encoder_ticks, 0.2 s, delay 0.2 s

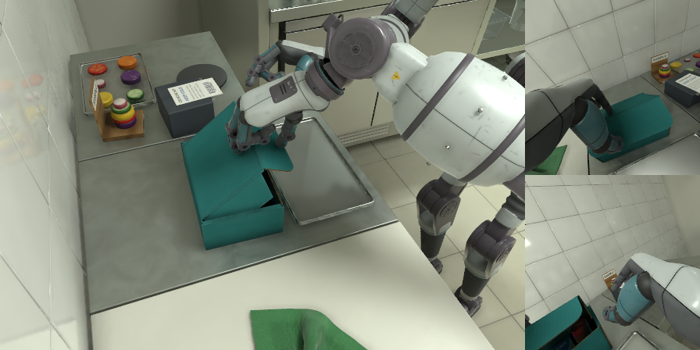R joints 8 32 -19 132 -45 -66 126, 605 -281 138, 91 15 -40, 29 -90 33, 23, tips 21 28 153, 22 88 155, 9 54 93. L joints 74 25 -62 105 38 -73 57, 718 -109 163, 0 -26 -97, -96 26 -7, 38, tips 21 -18 153, 21 -99 154, 9 -55 93. Torso joints 519. Base. Camera 1026 397 670, -37 -60 -71, -85 53 -1
2138,2417,1835,3551,1535,1303,3478,23,21,28,153,22,88,155,9,54,93,2896,2328,1343,3243,2483,1218,2702,38,21,-18,153,21,-99,154,9,-55,93,519,0,0,2048

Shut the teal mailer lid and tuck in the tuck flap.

2139,2417,1835,3552,1535,1302,3478,23,21,28,153,22,88,155,8,55,92,2821,2362,1336,3303,2272,1344,2744,21,23,-33,151,23,-84,153,9,-55,91,518,0,0,2048
